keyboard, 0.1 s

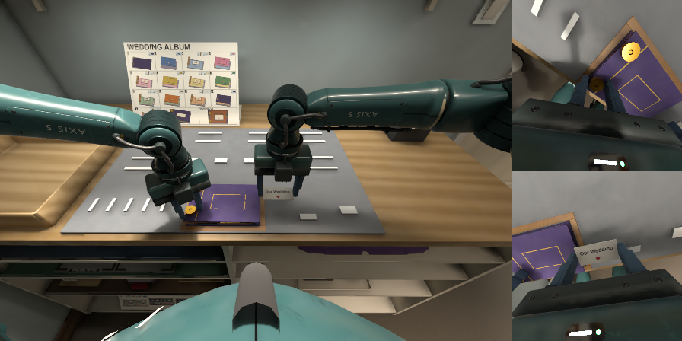R 53 363 309, 0 100 0, 100 0 0, 72. L -153 389 273, 0 100 0, 88 0 47, 30. Base. Head 0 44. Camera 434, 0 69 72, 100 0 0

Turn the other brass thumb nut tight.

R> x2 L> q12 x13
